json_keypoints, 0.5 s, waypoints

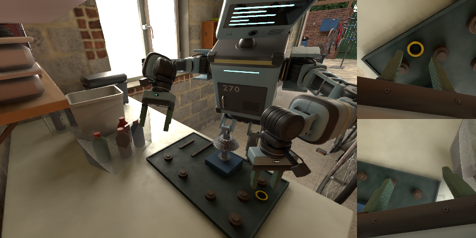R 657 -170 190, 55 8 -83, 14 -99 0, 90. L 616 205 66, 3 -1 -100, 51 -86 2, 48. Base. Camera 1036 188 480, -74 -49 -46, -53 85 -5
{"right": {"points": [591.0, -179.1, 289.4, 649.5, -115.3, 189.8, 665.4, -223.8, 190.0]}, "left": {"points": [612.4, 205.9, 186.3, 633.5, 175.9, 67.1, 598.6, 234.6, 65.7]}, "base": [0.0, 0.0, 0.000]}

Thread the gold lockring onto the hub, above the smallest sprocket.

{"right": {"points": [591.0, -179.2, 289.3, 649.4, -115.2, 189.8, 665.5, -223.7, 190.0]}, "left": {"points": [616.5, 208.0, 140.6, 636.7, 180.2, 20.7, 597.6, 236.2, 20.6]}}
